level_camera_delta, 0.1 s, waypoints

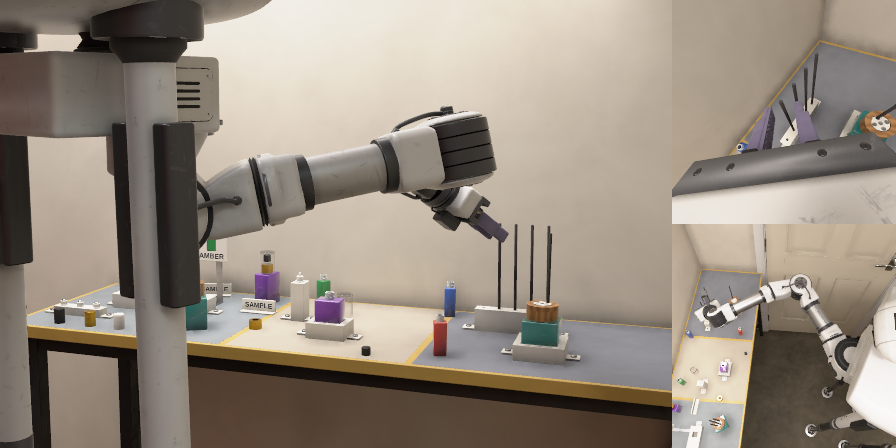R 277 244 1575, 74 58 34, 42 0 -91, 28. Base. Camera 422, 0 14 99, 100 0 0

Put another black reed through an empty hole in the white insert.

R502504500500499500500 B500500500
